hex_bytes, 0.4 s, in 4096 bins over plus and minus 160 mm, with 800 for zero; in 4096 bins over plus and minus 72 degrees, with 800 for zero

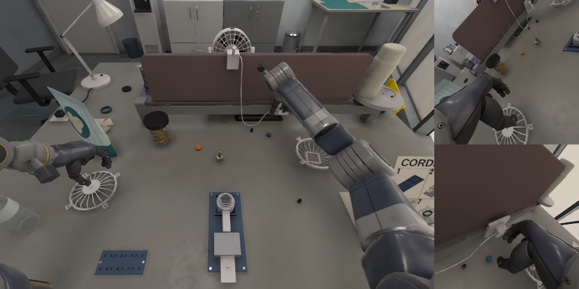R 248 473 608, -10 98 18, 86 0 51, 40, tips 15 20 124, 24 74 125, 6 74 125, -10 40 66, -21 39 60. L -344 453 297, 0 100 0, -42 0 -91, 50, tips 15 -14 124, 23 -79 125, 6 -79 125, -10 -40 66, -21 -39 59. Base. Head 0 48. Camera 625, 0 74 67, 100 0 0

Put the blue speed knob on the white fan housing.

7D17FA8C680080080096A8008008008008008008008008008008008008008008008078037FB8008008007B2800800800800800800800800800800800800800800800800800800800800
